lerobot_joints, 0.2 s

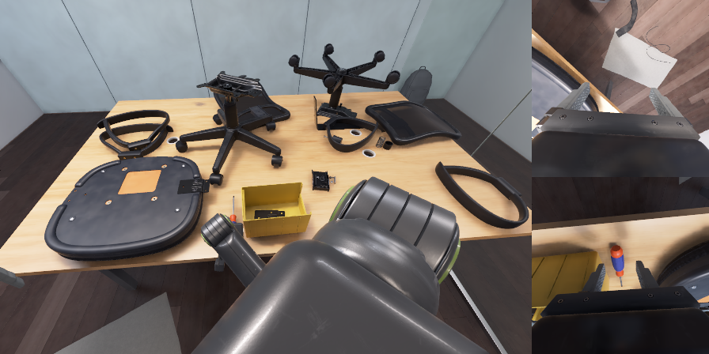R joints -2 -9 111 -26 -89 38, 440 -260 77, 32 -31 -90, 70 71 0, 56. L joints 49 11 68 14 -116 8, 641 235 224, 0 0 -100, 0 100 0, 110. Torso joints 782. Camera 108 -61 744, 44 -53 -72, -76 -65 0
{"right_j1.pos": -1.6, "right_j2.pos": -9.1, "right_j3.pos": 111.4, "right_j4.pos": -26.4, "right_j5.pos": -88.8, "right_j6.pos": 38.2, "right_grip.pos": 51, "left_j1.pos": 48.9, "left_j2.pos": 11.4, "left_j3.pos": 68.2, "left_j4.pos": 13.7, "left_j5.pos": -115.8, "left_j6.pos": 8.3, "left_grip.pos": 100, "t1.pos": 782.3}

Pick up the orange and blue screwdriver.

{"right_j1.pos": -4.4, "right_j2.pos": -9.8, "right_j3.pos": 107.4, "right_j4.pos": -31.7, "right_j5.pos": -76.8, "right_j6.pos": 40.9, "right_grip.pos": 42, "left_j1.pos": 48.9, "left_j2.pos": 11.4, "left_j3.pos": 68.2, "left_j4.pos": 13.7, "left_j5.pos": -115.8, "left_j6.pos": 8.3, "left_grip.pos": 100, "t1.pos": 782.4}
